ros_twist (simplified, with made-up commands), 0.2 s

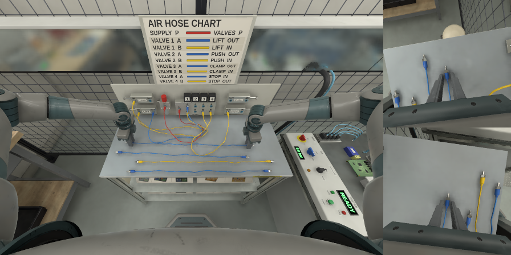R 551 -328 14, 0 -14 -99, -100 2 0, 22. L 568 352 15, 0 14 -99, 100 -2 0, 22. Base. Head 0 53. Camera 131 0 736, 60 0 -80, 0 -100 0

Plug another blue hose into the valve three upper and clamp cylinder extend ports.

right_twist: {linear: {x: 0.000, y: 0.000, z: 0.000}, angular: {x: 0.00, y: 0.00, z: 0.00}}
right_gripper: {position: 0.000}
left_twist: {linear: {x: 0.000, y: 0.001, z: -0.003}, angular: {x: 0.00, y: 0.00, z: 0.00}}
left_gripper: {position: 0.000}
cmd_vel: {linear: {x: 0.000, y: 0.000}, angular: {z: 0.00}}
head: {pan: 0.00, tilt: 0.00}
